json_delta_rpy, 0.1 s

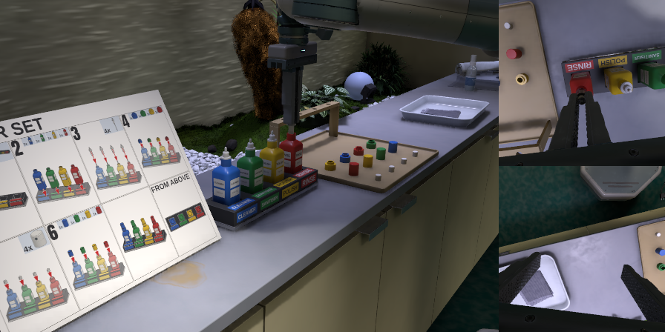R 481 -260 309, 0 0 -100, 14 99 0, 128. L 522 436 165, 0 0 -100, -25 97 0, 11. Base. Camera -354 1265 458, 74 -60 -32, -63 -78 1

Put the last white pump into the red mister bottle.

{"left": {"position": {"x": -0.3, "y": -0.3, "z": -4.8}, "rotation": {"roll": -0.2, "pitch": -0.1, "yaw": 0.0}, "grip": 0.00}}
